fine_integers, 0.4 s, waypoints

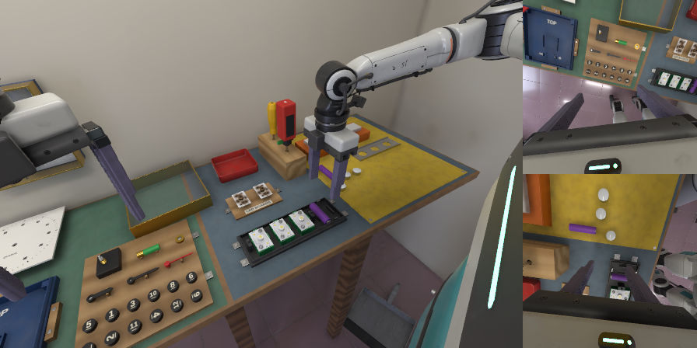R 395 -303 62, 1 0 -100, -93 38 -1, 76. L 478 156 243, 0 0 -100, 0 -100 0, 128. Base. Camera 179 126 474, 56 -55 -62, -74 -66 -9
39468,-30290,6208,-17503,26012,-108,7573,47768,15598,24313,31415,31,-3,12800,0,0,0

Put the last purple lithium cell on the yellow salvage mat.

37040,-24926,6232,-17512,26010,-18,7573,47793,15615,24329,31413,29,6,12800,-2,-1,0
